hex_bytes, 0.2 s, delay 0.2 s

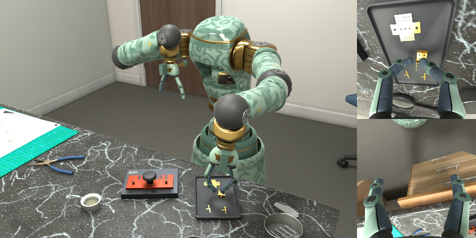R -33 378 936, 0 100 0, 71 0 -70, 83, tips 0 -50 96, 0 49 97. L 69 437 546, -12 99 -8, 98 11 -17, 7, tips 0 9 96, 0 -9 97. Camera 457, -1 45 89, 100 3 0

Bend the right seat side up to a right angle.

8008008008008008000008008008008008008007F47FC798800800800E79800800800800800800
